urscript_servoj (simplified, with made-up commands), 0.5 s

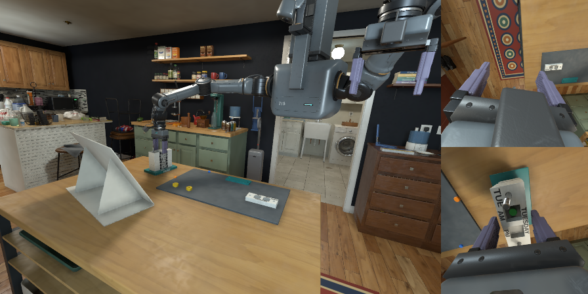R joints 91 62 -116 59 -68 13 -101, 485 -611 128, 0 0 -100, 18 -98 0, 63. L joints 141 32 -143 76 -83 45 116, 542 374 470, 0 0 -100, 0 -100 0, 94. Torso joints 776. Base. Camera 1086 425 432, -72 -66 -23, -68 73 5
right: servoj([1.5882, 1.0848, -2.0271, 1.0241, -1.1924, 0.2259, -1.7695])
right: rq_move(85)
left: servoj([2.4676, 0.5572, -2.4932, 1.3266, -1.4565, 0.7801, 2.0309])
left: rq_move(0)
set_torso([0.776])
set_base([0.000, 0.000, 0.0000])

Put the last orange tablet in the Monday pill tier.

right: servoj([1.6561, 1.1102, -2.0127, 1.0715, -1.2648, 0.2002, -1.7663])
set_base([0.000, 0.000, -0.0001])
